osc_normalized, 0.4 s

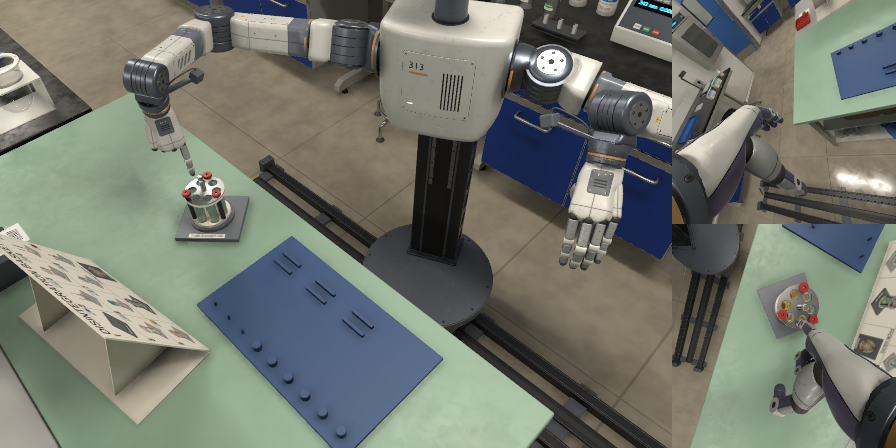R 377 -572 201, -49 -56 -67, 44 50 -74, 60, tips 15 17 107, 27 143 97, 5 41 64, -10 38 59, -21 38 54. L 448 330 257, 0 0 -100, -100 0 0, 96, tips 15 12 123, 21 -105 124, 4 -107 125, -13 -106 122, -28 -105 102. Base. Camera 1176 218 1008, -61 -29 -74, -37 93 -6

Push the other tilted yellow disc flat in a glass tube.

[-0.153, 0.147, -0.067, -0.002, 0.004, -0.507, -0.26, 0.000, 0.000, 0.000, 0.000, 0.000, 0.000, 0.000, 0.000, 0.000, 0.000, 0.000, 0.000, 0.000, 0.000, 0.000, 0.000, 0.000, 0.000, 0.000, 0.000, 0.000, -1.00, 0.000, 0.000, 0.000, 0.000, 0.000, 0.000, 0.000, 0.000, 0.000, 0.000, 0.000, 0.000, 0.000, 0.000, 0.000, 0.000, 0.000, 0.000]
